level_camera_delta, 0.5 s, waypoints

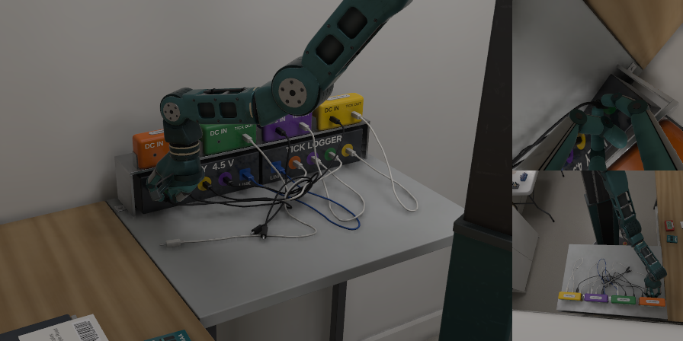R -186 697 1345, -32 82 48, -45 -58 68, 20, tips 0 29 106, 13 8 153, -9 5 151. Base. Camera 1563, 0 43 90, 100 0 0

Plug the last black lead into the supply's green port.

R498500502500500500514t500501500i504503500m485509498 B500500500
